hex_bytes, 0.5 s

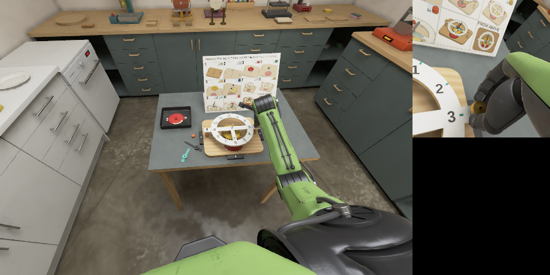R 249 577 537, 0 100 0, 53 0 85, 20, tips 15 28 124, 21 63 125, 4 63 126, -12 57 121. Base. Camera 669, 0 79 61, 100 0 0

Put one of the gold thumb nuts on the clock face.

800800800800800800B7C7FF74A8208068618107F988A823800836800800800800
